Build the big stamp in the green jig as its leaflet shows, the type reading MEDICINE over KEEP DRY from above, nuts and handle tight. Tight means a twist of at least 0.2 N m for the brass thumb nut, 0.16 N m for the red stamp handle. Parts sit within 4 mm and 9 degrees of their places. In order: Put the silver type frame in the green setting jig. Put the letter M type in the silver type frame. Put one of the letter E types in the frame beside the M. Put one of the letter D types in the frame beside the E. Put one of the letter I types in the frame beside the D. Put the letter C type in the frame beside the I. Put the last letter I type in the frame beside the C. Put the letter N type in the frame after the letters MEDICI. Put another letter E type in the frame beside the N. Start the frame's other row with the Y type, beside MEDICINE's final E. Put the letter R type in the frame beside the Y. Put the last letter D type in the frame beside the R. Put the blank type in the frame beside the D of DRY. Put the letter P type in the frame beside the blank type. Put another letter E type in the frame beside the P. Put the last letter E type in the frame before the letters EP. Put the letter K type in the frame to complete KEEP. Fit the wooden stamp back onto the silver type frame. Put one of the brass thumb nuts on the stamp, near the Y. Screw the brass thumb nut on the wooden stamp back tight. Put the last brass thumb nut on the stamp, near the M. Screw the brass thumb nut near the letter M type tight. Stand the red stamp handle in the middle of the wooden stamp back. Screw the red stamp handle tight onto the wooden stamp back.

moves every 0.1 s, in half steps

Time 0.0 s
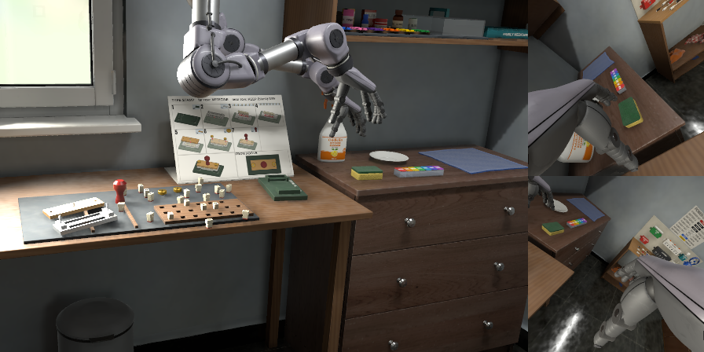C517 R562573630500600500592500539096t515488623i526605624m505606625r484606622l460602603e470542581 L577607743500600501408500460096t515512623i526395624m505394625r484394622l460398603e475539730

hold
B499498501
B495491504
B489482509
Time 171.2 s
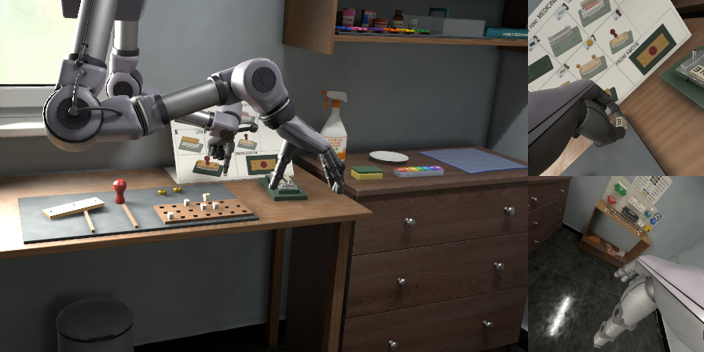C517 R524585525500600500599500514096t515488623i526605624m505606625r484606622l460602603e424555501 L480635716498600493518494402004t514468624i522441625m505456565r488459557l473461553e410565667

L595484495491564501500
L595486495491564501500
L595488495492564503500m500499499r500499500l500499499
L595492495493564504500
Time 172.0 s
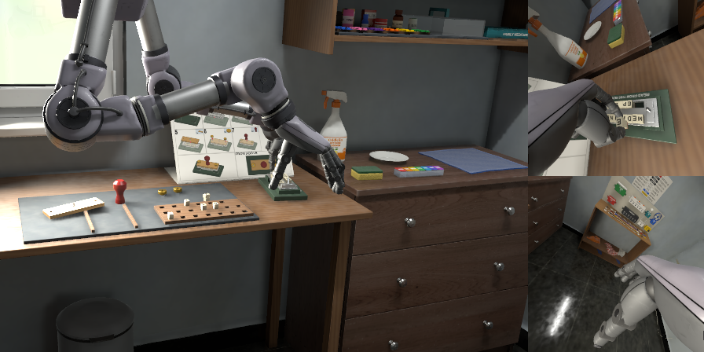C517 R524585525500600500599500514096t515488623i526605624m505606625r484606622l460602603e424555501 L521631714483598491431481430005t514468624i522441625m505455562r488457556l472460551e437563672

L566512495498544504500
L544510498499530503500
L519506497498516501500
hold
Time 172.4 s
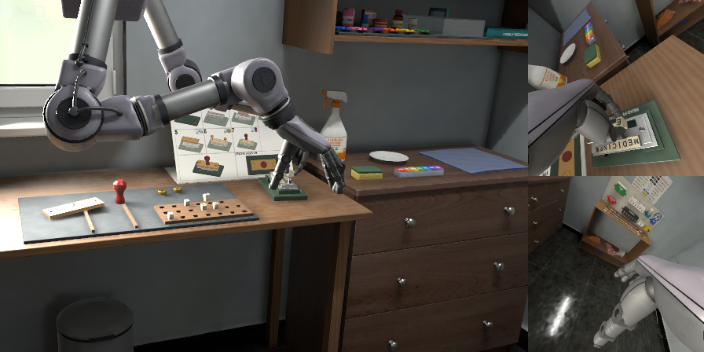C517 R525585525500600500599500514096t515488623i526605624m505606625r484606622l460602603e424555501 L531633713478597495417478449005t514468624i522441625m505455562r488457556l472460551e449559673

L500500500
hold
L500502500
L500512500500498500500
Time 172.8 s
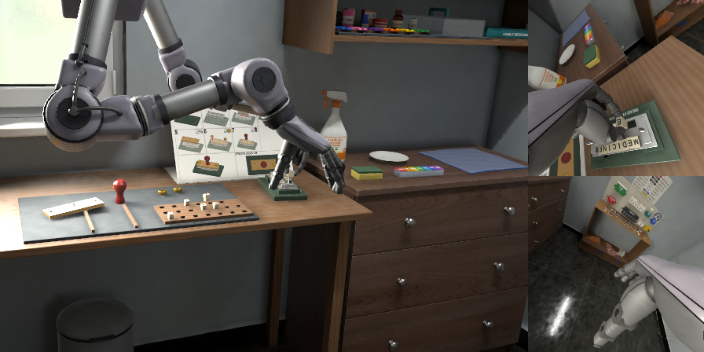C517 R524585525500600500599500514096t515488623i526605624m505606625r484606622l460602603e424555501 L531634713478597494416479449005t514468624i522441625m505455562r488457556l472460551e449559673

L500522500
L500522500
L500518500
L500512500
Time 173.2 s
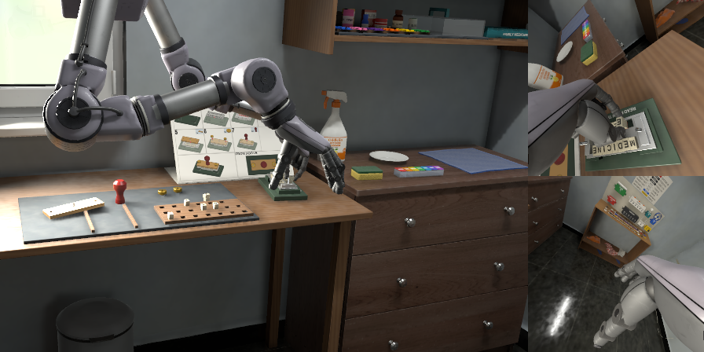C517 R524585525500600500599500514096t515488623i526605624m505606625r484606622l460602603e424555501 L531638713478597494417478449005t514468624i522441625m505455562r488457556l472460551e451558673

L502506499
L503502501502500496500
L504502502503500491500
L497504499506500480500
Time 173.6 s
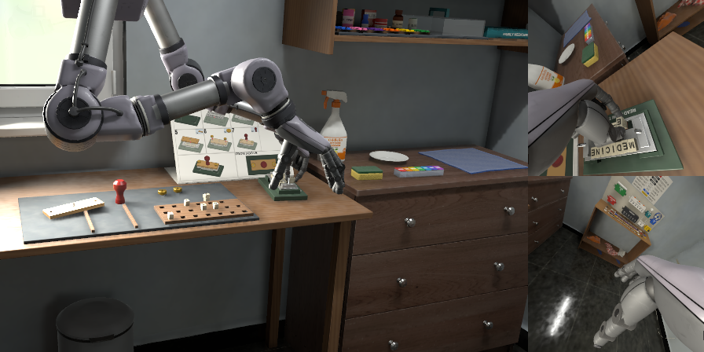C517 R525585525500600500599500514096t515488623i526605624m505606625r484606622l460602603e424555501 L532639713484599496416484449005t514468624i522441625m505455562r488457556l472460551e450559672

L489506498507500471500
L487506499507500474500
L491506504504500481500t504489497
L494504506
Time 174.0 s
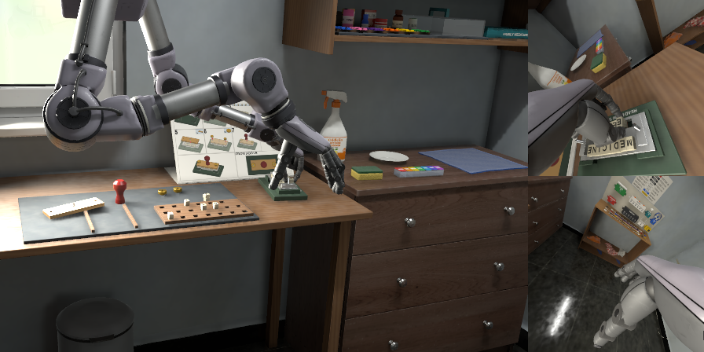C517 R524585525500600500599500514096t515488623i526605624m505606625r484606622l460602603e424555501 L530640714500600500414500448005t515468624i522441625m505455562r488457556l472460551e440562671

L497502507
hold
L498500501
hold
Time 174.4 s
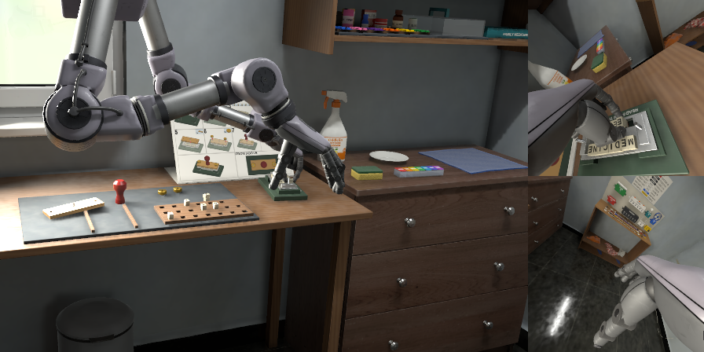C517 R524585525500600500599500514096t515488623i526605624m505606625r484606622l460602603e424555501 L530640714500600500414500448005t516468624i522441625m505455562r488457556l472460551e440562672

hold
Lt501491498i499508498
Lt501497499i500503499
Lt500501500i500500499
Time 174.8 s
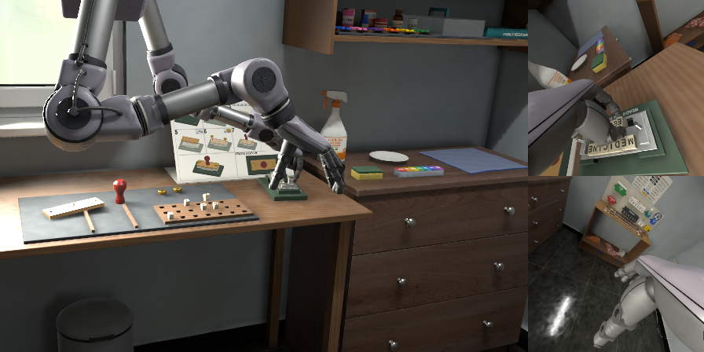C517 R524585525500600500599500514096t515488623i526605624m505606625r484606622l460602603e424555501 L530640714500600500414500448006t515468624i522440626m505455562r488457556l472460551e440562672

Li500500499
Lt500501500i500499500
Lt500501500
Lt500503500i500497500
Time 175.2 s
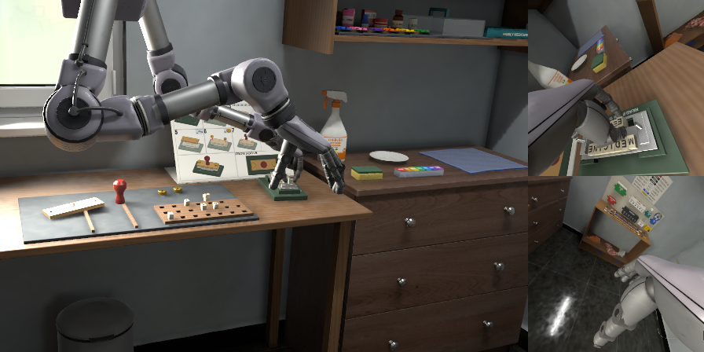C517 R525585525500600500599500514096t515488623i526605624m505606625r484606622l460602603e424555501 L530640714500600500414500448008t515470624i522438625m505455562r488457556l472460551e440562672

Lt500505500i500496500
L500500500t500505500i500497500
Lt500505500i500499500
Lt500505500
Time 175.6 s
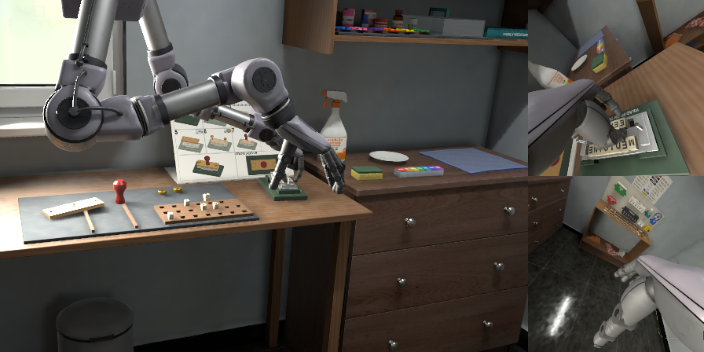C517 R525585525500600500599500514096t515488623i526605624m505606625r484606622l460602603e424555501 L530640715500600500414500448012t516472624i522435625m505455562r488457556l472460551e440562672

hold
L497496499t500505501
L497486499
L493474497500504500500
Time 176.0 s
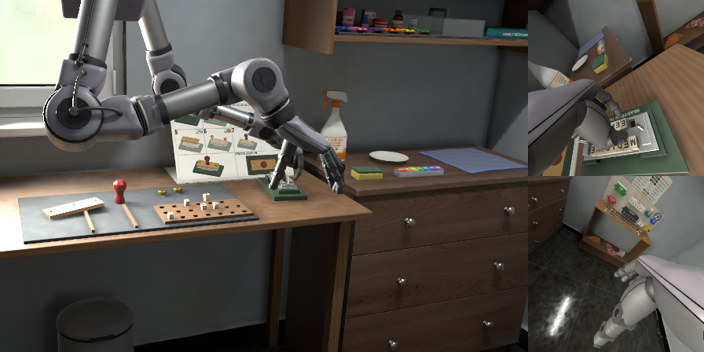C517 R525585525500600500599500514096t515488623i526605624m505606625r484606622l460602603e424555501 L530638714500600500414500449015t516475624i522435625m505455562r488457556l472460551e439563672

L481470489500524500500t499502501m500500501
L462472479500546500500t499498500m500501504r500502504l500501503
L449478474500560500500t499497500i500499500m500501506r500501505l500501504
L447484470498566501500m500500506r500501505l500501505
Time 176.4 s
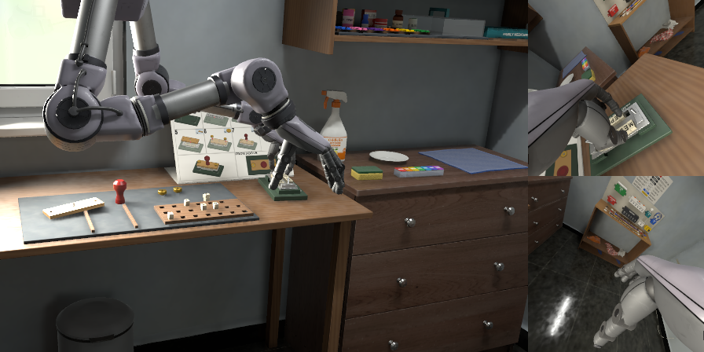C517 R524585525500600500599500514096t515488623i526605624m505606625r484606622l460602603e424555501 L522633710500600501403500475014t515475625i522435625m505456566r488459559l473461554e426564675

L446490469497568499500t500498500m500500506r500501505l500501505
L445494467497568499500m500500505r500501505
L445498467498568501500m500500504l500501503
L446500469498568501500m500500502
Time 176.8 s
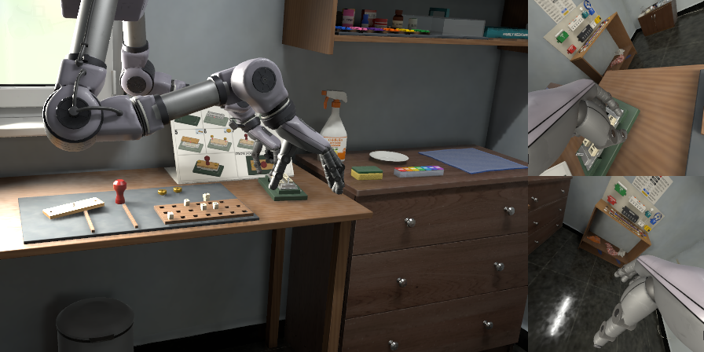C517 R524585525500600500599500514096t515488623i526605624m505606625r484606622l460602603e424555501 L509631702500600501405500532013t515473625i522434625m505456573r489459566l473462559e415561684

L444500470497568499500
L443502468497568499500
L444504470498568501500
L446504469498568501500r500501500
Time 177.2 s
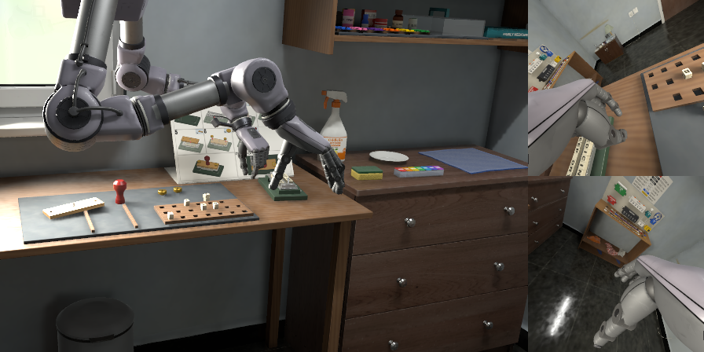C517 R524585525500600500599500514096t515488623i526605624m505606625r484606622l460602603e424555501 L497632695501600501433500575013t515473625i522434625m505456574r489459566l473463560e410559690

L446506469497568502500
L445508467497568502500
L446510469498568501500
L443512468498570501500
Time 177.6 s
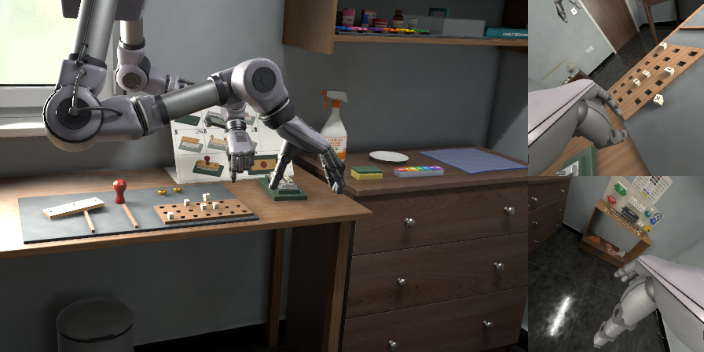C517 R524585525500600500599500514096t515488623i526605624m505606625r484606622l460602603e424555501 L485634688501600500478500598013t515473625i522434625m505456574r489460566l473463560e410559689

L446512469499568503500
L446512469501568502500
L449512469501564502500
L450514471499560503500
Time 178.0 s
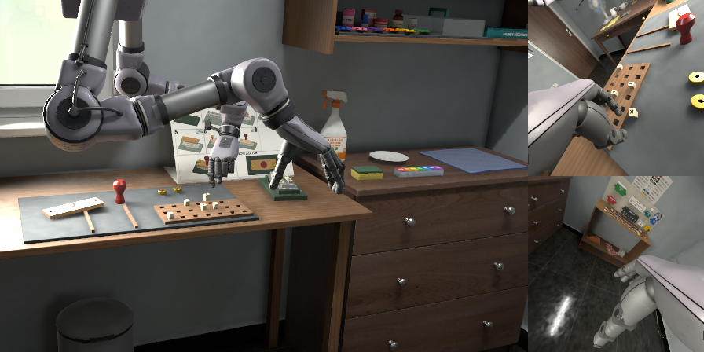C517 R524585525500600500599500514096t515488623i526605624m505606625r484606622l460602603e424555501 L474636682501600500523500597013t515473625i522434625m505456574r489460566l473463560e411562681

L461512478499546503500
L476508485501532502500
L488504493501518502500
hold
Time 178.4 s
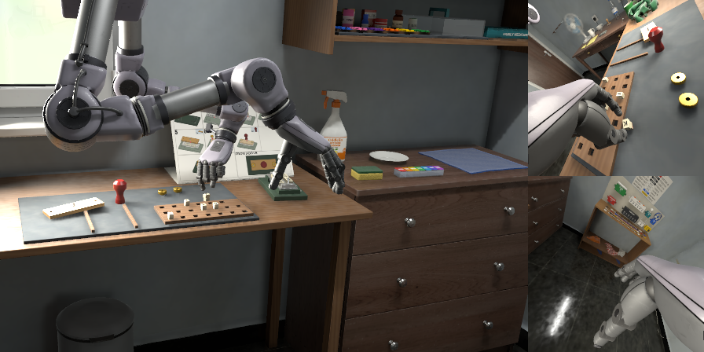C517 R524585525500600500599500514096t515488623i526605624m505606625r484606622l460602603e424555501 L468638678500600500547500588013t515473625i522434625m505456574r489460566l473463560e412564674

hold
L497512495500500500500
L492524488
L493530490
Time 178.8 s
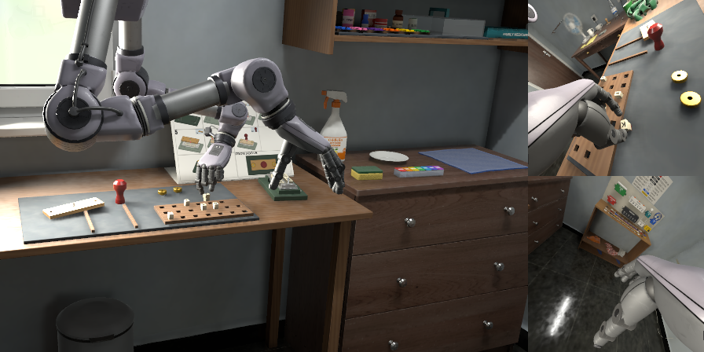C517 R524585525500600500599500514096t515488623i526605624m505606625r484606622l460602603e424555501 L467641677500600500547500588013t515473625i522434625m505456574r489460566l473463560e412565672

L498528497
L501518502
hold
L498500501
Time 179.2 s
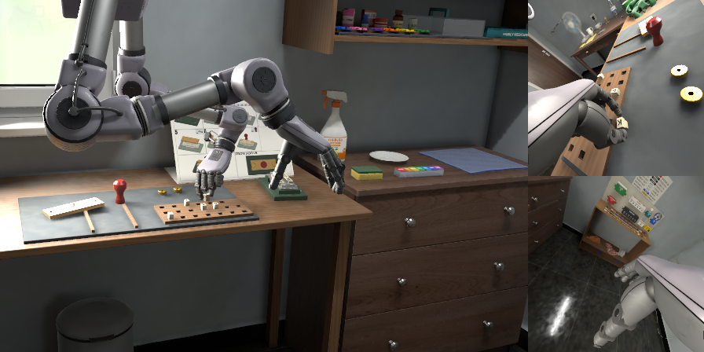C517 R524585525500600500599500514096t515488623i526605624m505606625r484606622l460602603e424555501 L467644677500600500547500588013t515473625i522434625m505456574r489460566l473463560e414565671

hold
Lt500497500i500501500
Lt500494500i500504500
hold
Lt500495500i500504500
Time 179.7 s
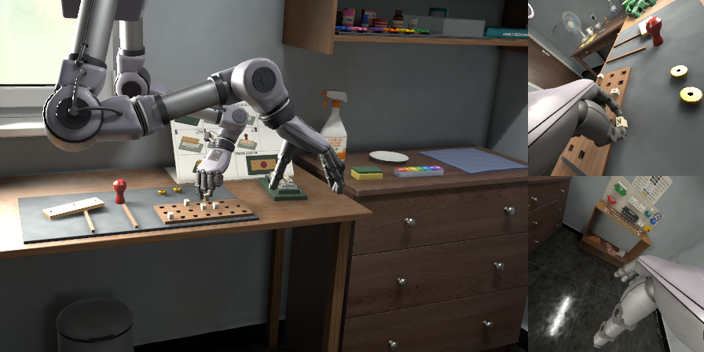C517 R524585525500600500599500514096t515488623i526605624m505606625r484606622l460602603e424555501 L467644677500600500547500588007t515469625i522437625m505456574r489460566l473463560e414565671

Lt500495500i500504500
Lt500497499i500502499
Lt501493498i500506498m500500499r500499499l500500499
Lt501490496i499510496m500500497r500500497l500500497
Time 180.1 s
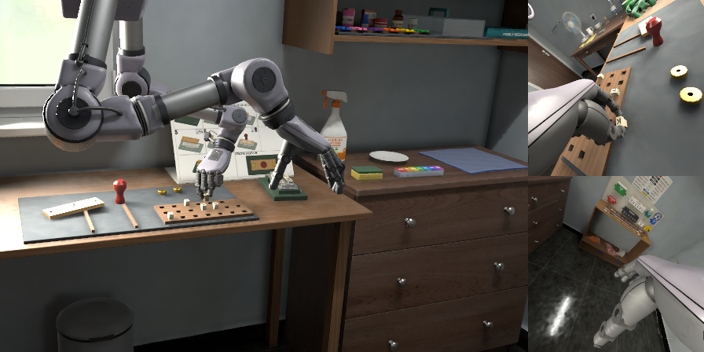C517 R524585525500600500599500514096t515488623i526605624m505606625r484606622l460602603e424555501 L467644677500600500547500588005t515467625i522438625m505456574r489460565l473463559e414565671

L500498500t501489496i499511496
L503486501t502489497m500500497r500500497l500500497
L507474503500494500500i499511497m500500497r500500497l500500498
L525470512502472499500m500500497l500500498
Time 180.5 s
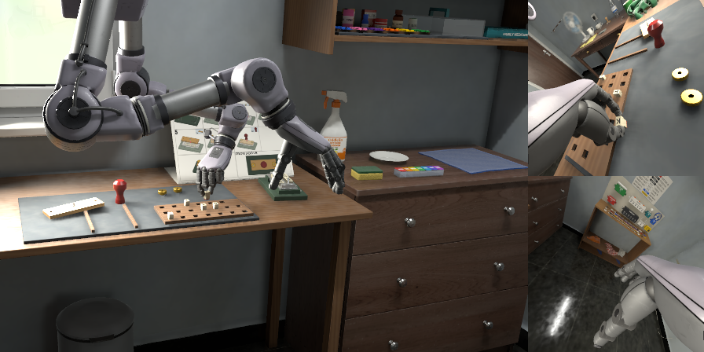C517 R524585525500600500599500514096t515488623i526605624m505606625r484606622l460602603e424555501 L468641677500600500546500589003t514466624i522439625m505456570r489460562l473463556e413565672

L543474522503448498500m500500497r500500497l500500498
L555476529505436497500
L559478531505432497500m500500497r500499497l500499498
L560480530505430497500
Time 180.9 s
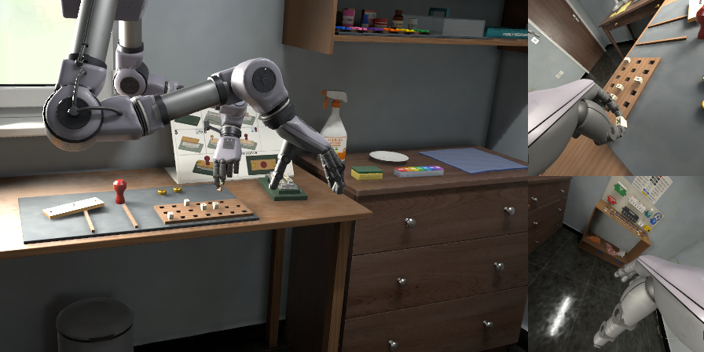C517 R524585525500600500599500514096t515488623i526605624m505606625r484606622l460602603e424555501 L478636683500600504504496600003t514466624i522439625m505456566r489460558l473462554e411562682

L560480530505430497500m500500497r500499498l500499498
L562482529506430498500
L562484529506430498500
L562484529506430498500t503489497i499511496m500499499r500498499l500499499
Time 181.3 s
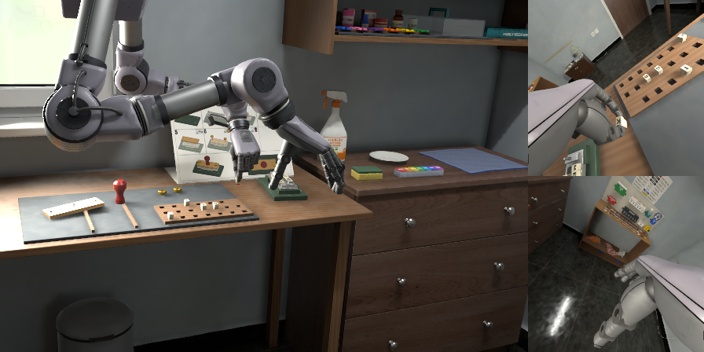C517 R524585525500600500599500514096t515488623i526605624m505606625r484606622l460602603e424555501 L491632690497600508453492588003t514466624i522439625m505456563r488459556l473461552e410561685

L560486530507432500500
L563488530507430503500
L565488529507430503500
L562490529507432503500
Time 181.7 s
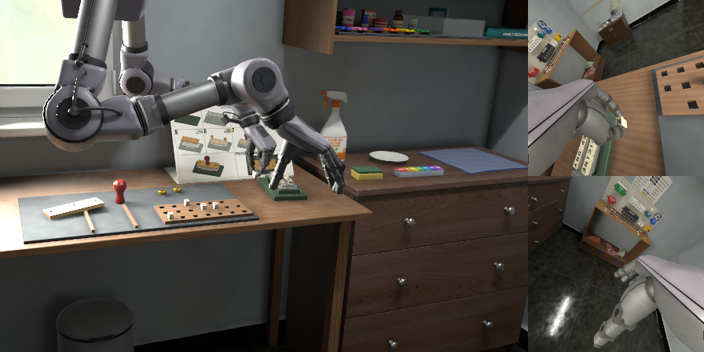C517 R525585525500600500599500514096t515488623i526605624m505606625r484606622l460602603e424555501 L504629696490599509416487553004t514466624i522439625m505455563r488457555l472460551e415562682

L560492530507430503500
L563492530505430504500
L564494532505430504500
L564496532505430504500
